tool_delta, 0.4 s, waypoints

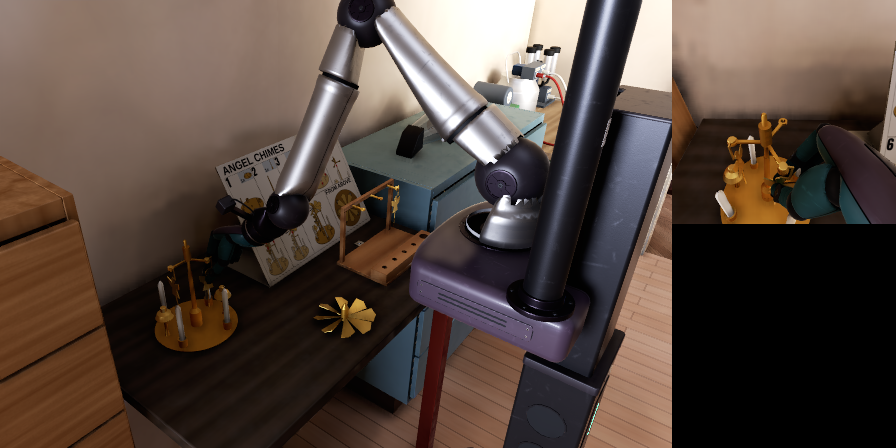R -243 607 877, -45 85 -29, -54 0 84, 0, tips 15 38 124, 17 51 125, 6 45 65, -10 42 57, -22 41 52. Base. Camera 740, 1 49 87, 100 -2 0

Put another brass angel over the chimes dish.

R519487512472499543501t501506498i501493497m500500500r500500500l501500500 B500500500
